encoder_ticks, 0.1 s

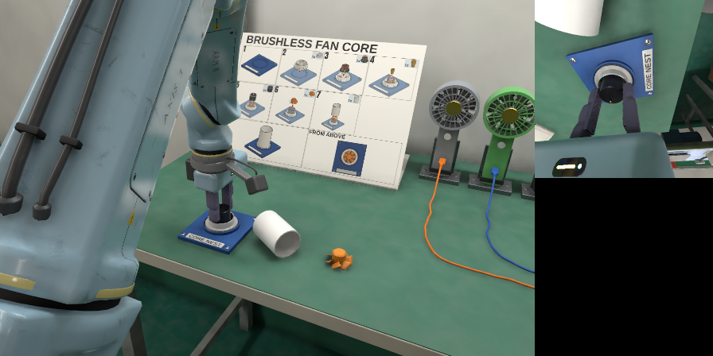R joints -1 37 23 108 -34 45 -64, 529 152 43, 0 1 -100, -100 1 0, 31. Torso joints 430. Camera 23 -191 421, 80 39 -46, 44 -90 0
2033,2473,2310,3271,1666,2565,1317,31,430

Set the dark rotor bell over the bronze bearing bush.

2032,2474,2309,3271,1666,2564,1317,41,429
